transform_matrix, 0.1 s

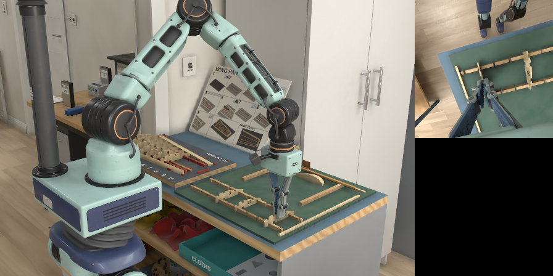R 405 -221 39, 0 0 -100, 0 100 0, 2. Base. Camera -592 -1081 701, 62 72 -33, 76 -65 -1
matrix: -1.000 0.001 0.003 0.405 0.001 1.000 0.001 -0.221 -0.003 0.001 -1.000 0.039; gripper: 0.002
base: 0.000 0.000 0.000

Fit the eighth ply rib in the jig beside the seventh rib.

matrix: -1.000 0.002 0.003 0.405 0.002 1.000 0.001 -0.221 -0.003 0.001 -1.000 0.041; gripper: 0.000
